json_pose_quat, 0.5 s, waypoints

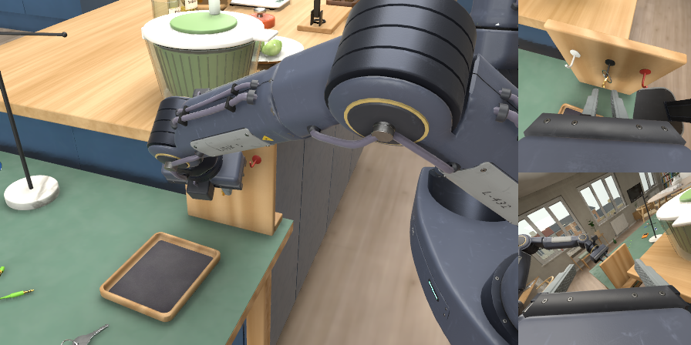R 304 -278 1057, 77 63 -7, 55 -72 -43, 110. L 506 -74 897, -10 -63 -77, -99 16 1, 22. Camera 419 605 1350, 3 -85 -53, -100 -3 0
{"right": {"position": [0.304, -0.278, 1.057], "rotation": [0.365, -0.726, -0.086, -0.576], "gripper": 0.110}, "left": {"position": [0.506, -0.074, 0.897], "rotation": [0.261, 0.611, -0.714, 0.220], "gripper": 0.022}}

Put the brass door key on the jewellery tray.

{"right": {"position": [0.305, -0.278, 1.057], "rotation": [0.365, -0.726, -0.087, -0.576]}, "left": {"position": [0.504, -0.101, 0.886], "rotation": [0.260, 0.612, -0.714, 0.220]}}
